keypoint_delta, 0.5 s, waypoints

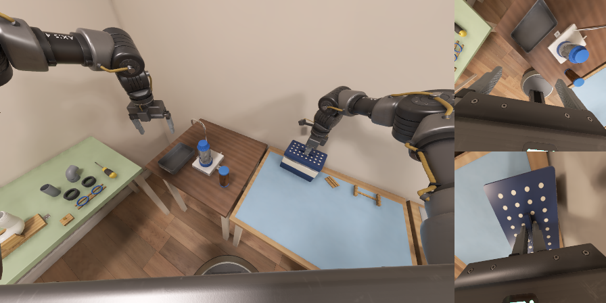R 401 572 499, 0 100 0, 60 0 80, 11. L -281 401 462, 0 100 0, 100 0 4, 110. Base. Camera 711, 0 75 66, 100 0 0

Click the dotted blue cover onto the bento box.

R499510482510501529497498512 L500500500 B500500500
